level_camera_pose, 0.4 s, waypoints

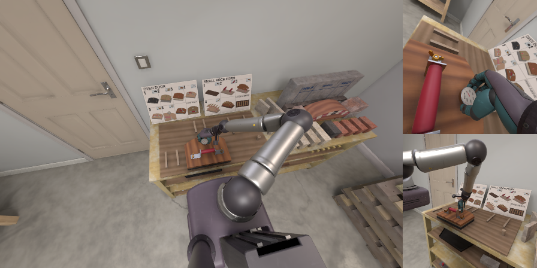R 22 828 493, -1 100 1, -96 -1 29, 41, tips 17 18 124, 21 74 125, 4 74 126, -13 66 122, -28 68 109. Base. Camera 1681, 0 83 56, 100 0 0
R505707373499600501404499529041t500500500i500500500m500500500r500500500l500500500 B500500500

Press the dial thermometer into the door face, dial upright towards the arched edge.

R506706373499600500403499525046t500496500i500503500m500503500r500504500l500504500
